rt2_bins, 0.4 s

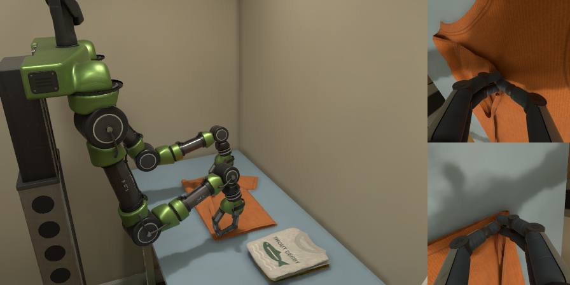R 453 -140 827, -43 1 -90, -89 18 42, 0, tips 0 -6 141, 12 5 143, -12 6 144. L 568 213 830, -42 0 -91, 85 -34 -40, 0, tips 0 4 141, 12 -5 144, -12 -6 144. Base. Camera 37 -1225 1693, 32 86 -39, 93 -36 -3

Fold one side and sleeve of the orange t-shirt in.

0 128 128 128 128 128 128 255 128 128 128 128 128 128 128 128 128 130 128 128 128 128 128 255 128 128 128 128 128 128 128 128 128 128 128 128
